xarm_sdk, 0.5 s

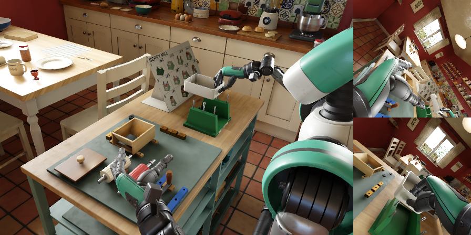R 487 -340 234, 39 3 -92, 91 10 39, 0, tips 16 39 124, 21 53 126, 4 52 124, -12 51 122, -27 55 109. L 410 280 321, 31 -95 8, -95 -30 12, 96, tips 15 12 123, 21 -106 124, 4 -106 125, -13 -107 122, -28 -104 102. Base. Camera 103 676 738, 42 -74 -52, -85 -52 5
right.set_servo_cartesian([487.2, -340.1, 234.5, 156.8, 0.6, 95.7])
right.set_gripper_position(0)
right.move_thumb(15.9, 38.6, 124.3)
right.move_index(21.1, 52.9, 125.8)
right.move_middle(3.7, 52.2, 123.9)
right.move_ring(-12.4, 50.6, 122.1)
right.move_little(-27.4, 55.3, 108.7)
left.set_servo_cartesian([409.8, 279.8, 320.6, 56.7, -82.0, 51.2])
left.set_gripper_position(850)
left.move_thumb(15.0, 12.0, 123.1)
left.move_index(21.1, -105.6, 124.2)
left.move_middle(4.0, -106.2, 125.3)
left.move_ring(-12.6, -106.9, 121.5)
left.move_little(-28.1, -104.4, 102.2)
base.move(0.0, 0.0, 0.0)

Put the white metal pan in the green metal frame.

right.set_servo_cartesian([459.2, -405.9, 202.3, 156.6, 0.9, 96.9])
right.move_thumb(15.9, 56.7, 117.3)
right.move_index(20.0, 41.5, 121.3)
right.move_middle(4.0, 49.9, 122.9)
right.move_ring(-12.3, 48.1, 121.0)
right.move_little(-27.3, 54.9, 108.8)
left.set_servo_cartesian([409.7, 279.7, 320.8, 56.7, -82.0, 51.3])
base.move(-0.2, 0.0, 0.0)
